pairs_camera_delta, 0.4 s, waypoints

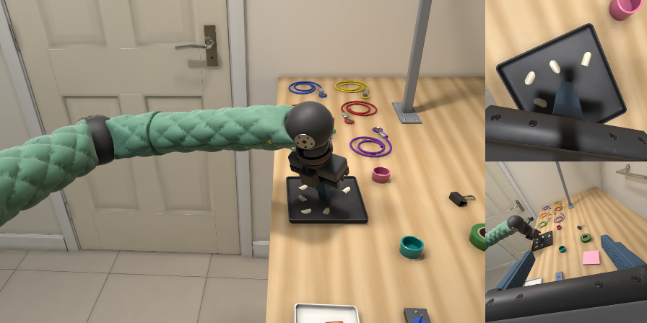R 366 76 416, 8 -26 96, 99 12 -5, 110. L 177 69 953, 26 65 71, 76 31 -57, 0. Camera 584, -4 -85 -53

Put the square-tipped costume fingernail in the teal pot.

R: position x=+0 y=+0 z=+0 rotation rx=+0.0 ry=+0.0 rz=-0.1 | L: position x=+27 y=-21 z=+3 rotation rx=+2.2 ry=+3.8 rz=+0.3 grip=+16
